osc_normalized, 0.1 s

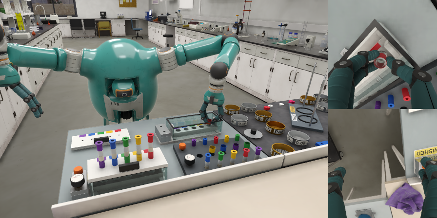R 553 -316 237, 1 0 -100, 0 100 0, 126, tips 0 -75 146, 12 74 147, -12 74 147. L 360 390 62, -6 -4 -100, 62 78 -7, 10, tips 0 13 145, 12 -13 147, -12 -14 146. Camera 1217 45 527, -90 14 -41, 15 99 1

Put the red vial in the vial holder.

[0.000, 0.000, 0.000, 0.000, 0.000, 0.000, -1.00, 0.000, 0.000, 0.000, 0.000, 0.000, 0.000, 0.000, 0.000, 0.000, 0.000, 0.000, 0.000, 0.000, 0.000, 0.000, 1.00, 0.000, 0.035, 0.013, 0.000, -0.024, 0.009, 0.000, -0.022, 0.009]
